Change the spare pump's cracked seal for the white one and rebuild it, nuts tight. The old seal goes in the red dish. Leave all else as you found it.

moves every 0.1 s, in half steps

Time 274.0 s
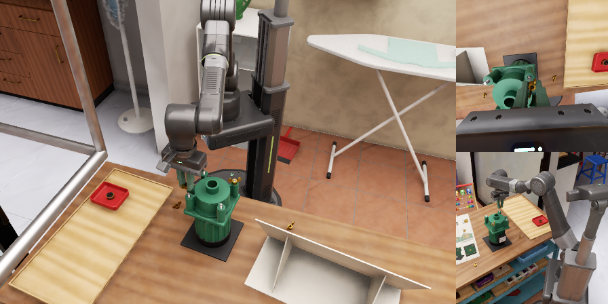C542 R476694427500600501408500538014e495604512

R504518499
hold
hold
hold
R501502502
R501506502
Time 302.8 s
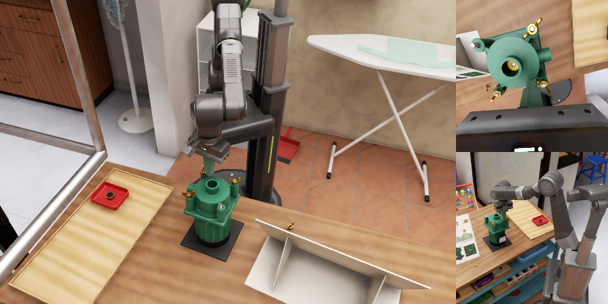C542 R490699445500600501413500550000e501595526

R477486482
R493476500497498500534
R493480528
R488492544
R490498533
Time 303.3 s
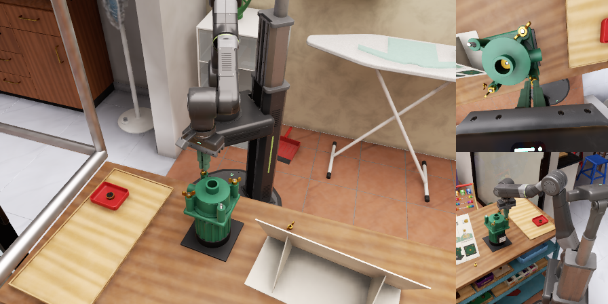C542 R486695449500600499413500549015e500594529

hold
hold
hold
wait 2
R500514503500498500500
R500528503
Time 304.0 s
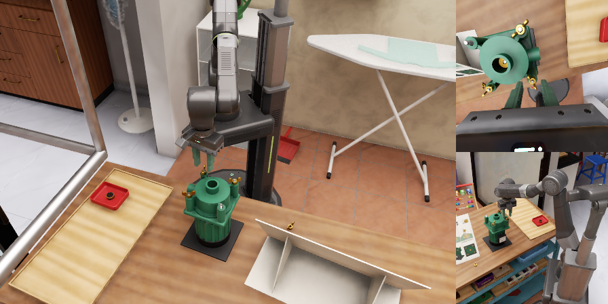C542 R486697449500600500412500548034e500593530

R500528503500498500500
R498522501500496500500
hold
R500502503
R500498503500500500466
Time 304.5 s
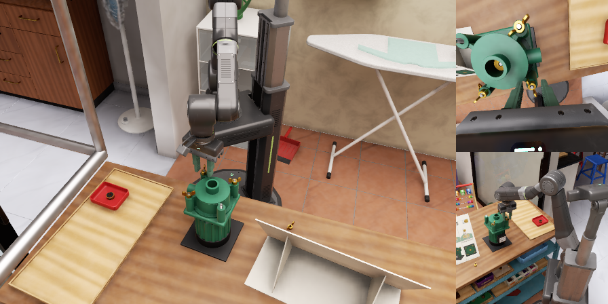C542 R486702449500600500412500547034e500595527

hold
hold
hold
R500500503
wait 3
R500500503500534500500
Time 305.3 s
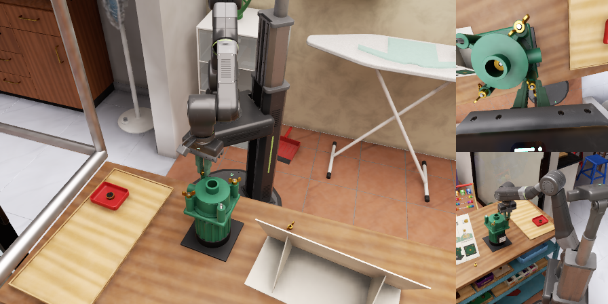C542 R486702449500600500411500547014e500595527

R500500503500568500500
R500500503500578500500
R500500503500578500500
R500500503500576500500
R500500503500578500500
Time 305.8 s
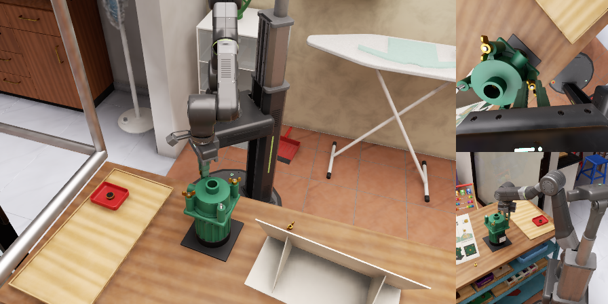C542 R486702449500600500463500593014e500595527

R500500503500578500500
R500500503500578500500
R500500503500580500500
R500500503500574500500
R500500503500548500500
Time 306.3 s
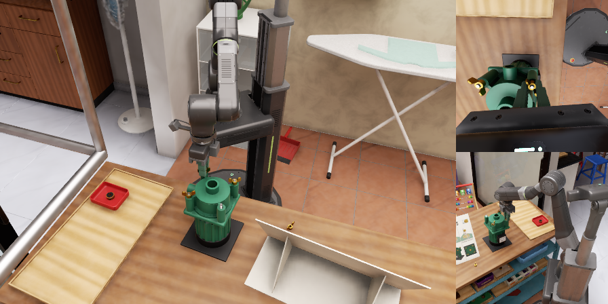C542 R486702449500600500533500594014e500595527

hold
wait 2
R500500503500504500526
hold
R500498503
hold
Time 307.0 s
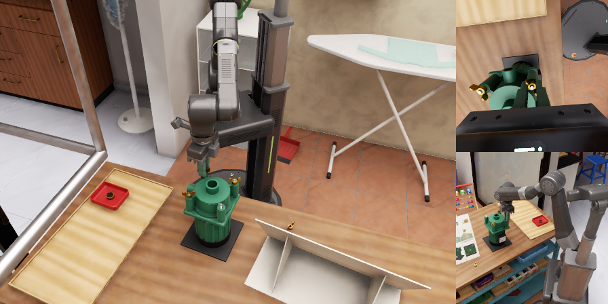C542 R486702449500600500540500592014e500595527

hold
hold
R500486500
R498464501
R516454501500492500494
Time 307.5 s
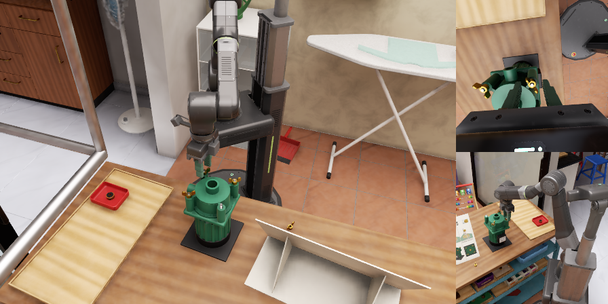C542 R486698449500600500541500591040e500594529

R548456497500476500500
R578470491500466500500
R596486488500462500500
R603498490500462500500
R604500489499462498500
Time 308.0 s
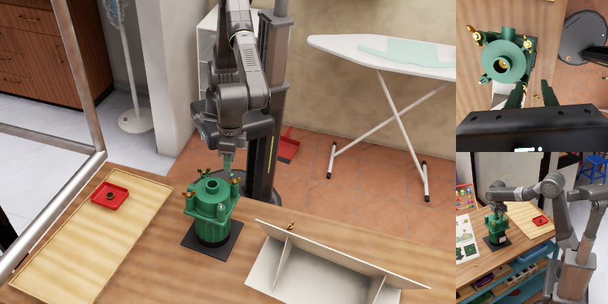C542 R507692447499600500512500599034e507593531

R604498489500462497500
R604500489502462499500
R604502489499462498500
R602506488499464498500
R597520489499464498500
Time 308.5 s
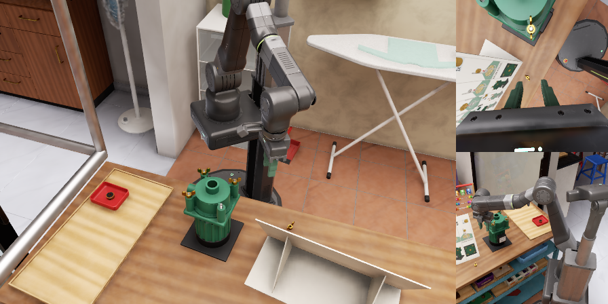C542 R537692443499600500475500597034e519597527

R590542490500462500500
R574562492502462499500
R556580495500464497500
R538594497499464498500
R522600499499462498500
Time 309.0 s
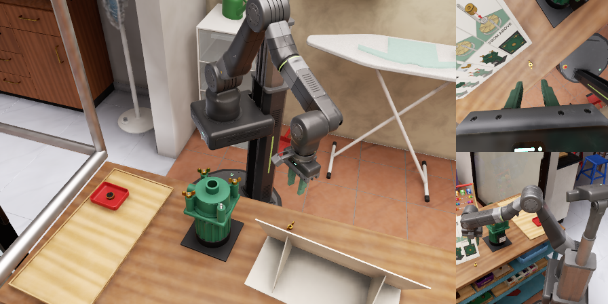C542 R556711441499600500443499582034e531606517

R510602500499462498500
R501604502499462498500
R498602501500464500500
R498594501500464500500
R498578501499462498500
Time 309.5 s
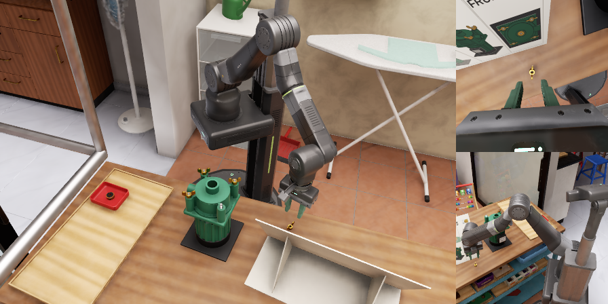C542 R557740440500600501417499556034e538619506

R497554502499462498500
R497530502500472500500
R498510501500488500500
hold
hold
hold
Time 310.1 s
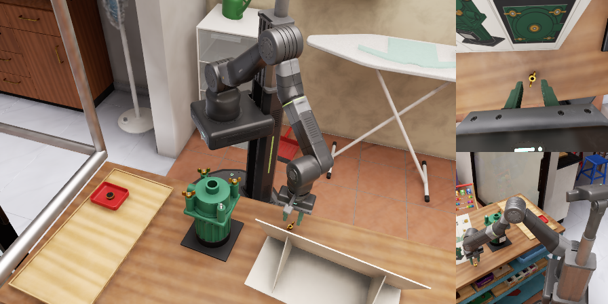C542 R557748441500600500407500538034e540623503

hold
R497498500
hold
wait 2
R497518502
R497538502
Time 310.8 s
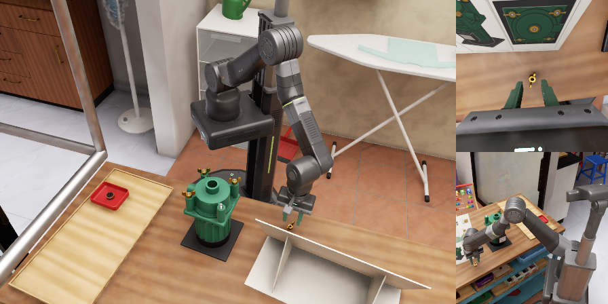C542 R557750441500600500408500538034e540624502

R497540500
R498532501
R498516501
hold
hold
R498498501500500500466
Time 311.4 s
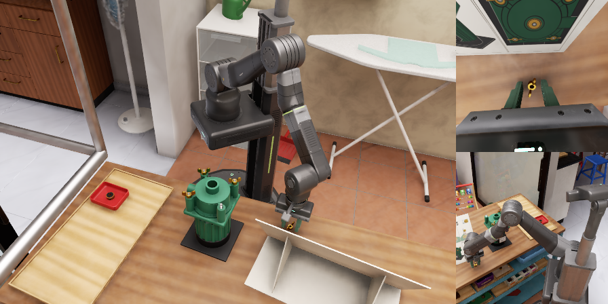C542 R557757440500600500408500538034e542628499

hold
R498500501
hold
hold
hold
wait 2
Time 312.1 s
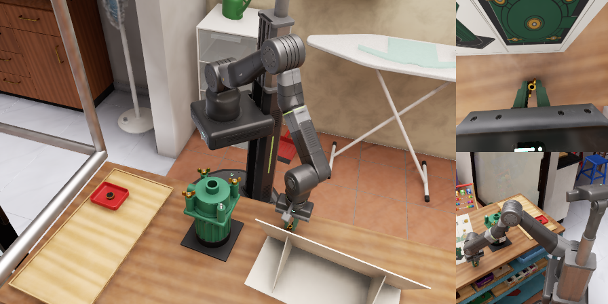C542 R557757440500600501408500538014e542628499

R498478501
R498456501
R498434501
R498416501
R498404501
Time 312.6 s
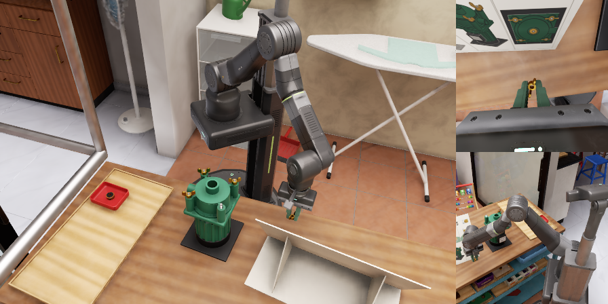C542 R557741440500600500408500538014e539620505

R498398501
R498396501
R496396501
R490398497
R484400495
